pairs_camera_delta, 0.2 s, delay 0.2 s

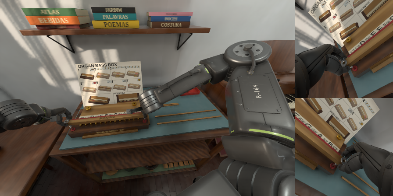R -15 86 521, 0 76 65, -15 -64 75, 17, tips 13 25 104, 20 55 105, 5 54 105, -8 35 47, -18 35 43. L -391 118 479, 0 76 65, 15 64 -75, 17, tips 12 -26 104, 19 -55 105, 5 -56 104, -8 -36 47, -18 -35 43. Base. Head -24 40. Camera 519, 0 -77 -64

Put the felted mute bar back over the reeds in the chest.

R: position x=+0 y=+2 z=-1 rotation rx=-0.2 ry=+0.0 rz=-0.1 grip=-14 thumb thumb_x=+2 thumb_y=+15 thumb_z=-5 index index_x=-1 index_y=-6 index_z=-2 middle middle_x=+0 middle_y=-8 middle_z=-3 ring ring_x=-1 ring_y=+1 ring_z=-1 little little_x=+0 little_y=+0 little_z=+0 | L: position x=+1 y=+2 z=-1 rotation rx=-0.5 ry=+0.0 rz=+0.0 grip=-15 thumb thumb_x=+2 thumb_y=-15 thumb_z=-4 index index_x=-1 index_y=+8 index_z=-3 middle middle_x=+0 middle_y=+8 middle_z=-3 ring ring_x=+0 ring_y=+0 ring_z=+0 little little_x=+0 little_y=+1 little_z=+1 | base forward=+0 left=+0 turn_left=+0.0 | head pan=+0.1 tilt=+0.0
